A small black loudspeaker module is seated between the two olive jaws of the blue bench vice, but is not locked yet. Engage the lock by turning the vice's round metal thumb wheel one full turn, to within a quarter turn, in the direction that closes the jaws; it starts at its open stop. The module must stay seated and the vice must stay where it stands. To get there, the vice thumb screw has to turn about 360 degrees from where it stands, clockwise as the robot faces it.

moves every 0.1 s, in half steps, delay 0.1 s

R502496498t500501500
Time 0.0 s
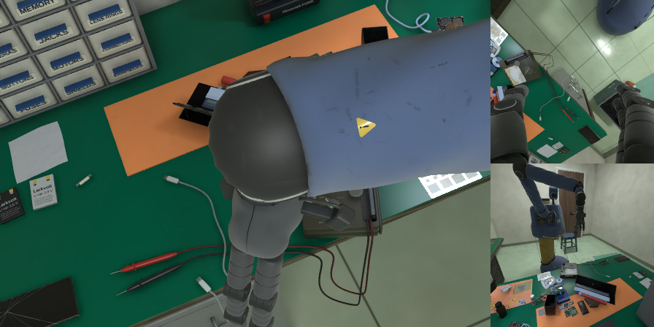C558 R487680327500600499460499408152t500408677i515590678m485590678e594569309

Rt500495497
Rt500511504
Rt500527509
Rt500527509
Rt500528506
Rt500528504
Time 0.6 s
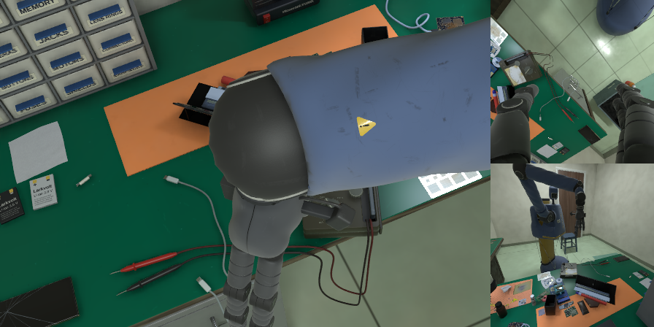C558 R487680327500600499460499408138t500429684i515590678m485590678e594569309

Rt500528502
Rt500528500
Rt500522498
Rt500516498
Rt500512497
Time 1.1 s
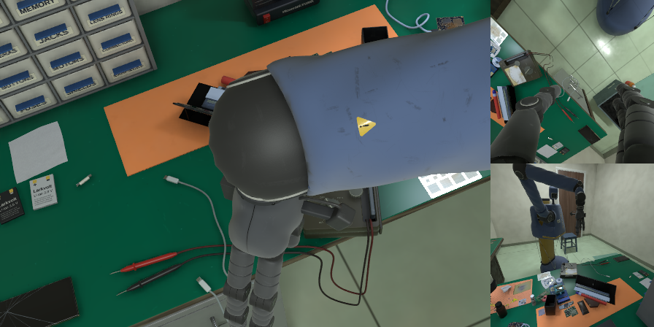C558 R487680327500600499460499408095t500473686i515590678m485590678e594569309

Rt500510496
Rt500509496
Rt500509495
Rt500509494
R501494494t500509494
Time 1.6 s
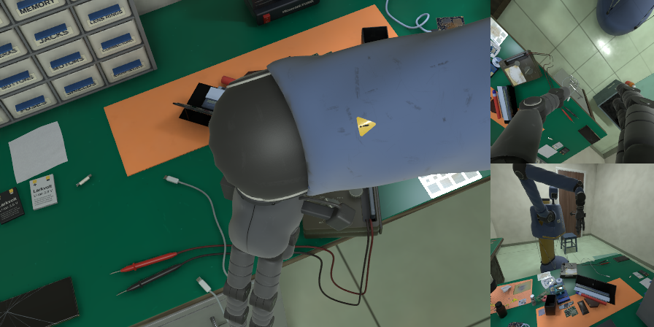C558 R487680327500600499460499408080t500487681i515590678m485590678e594569309

Rt500509493
Rt500509492
hold
hold
R511506520499506504500
